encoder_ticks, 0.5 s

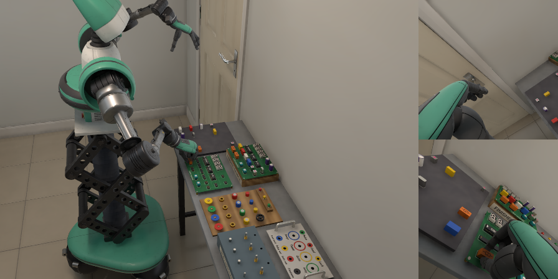R joints 30 64 -78 132 -5 -67 87, 334 -164 21, 8 0 -100, 100 -1 8, 0, tips 14 37 123, 16 58 125, 7 45 63, -10 43 56, -22 42 51. L joints 83 68 -50 134 74 -97 59, 398 202 390, 0 0 -100, -100 0 0, 96, tips 15 12 123, 21 -106 124, 4 -106 125, -13 -107 122, -28 -104 102. Torso joints 300. Base. Camera 30 -1479 1119, 23 77 -59, 96 -27 2
2384,2771,1165,3547,1992,1280,3037,0,14,37,123,16,58,125,7,45,63,-10,43,56,-22,42,51,2996,2818,1475,3574,2893,941,2725,96,15,12,123,21,-106,124,4,-106,125,-13,-107,122,-28,-104,102,300,0,0,2048

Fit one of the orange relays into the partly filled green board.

2390,2773,1172,3555,2014,1270,3024,4,14,33,123,16,61,125,7,45,63,-10,43,56,-22,42,51,2997,2817,1475,3574,2894,940,2725,96,15,12,123,21,-106,124,4,-106,125,-13,-107,122,-28,-104,102,300,0,0,2048
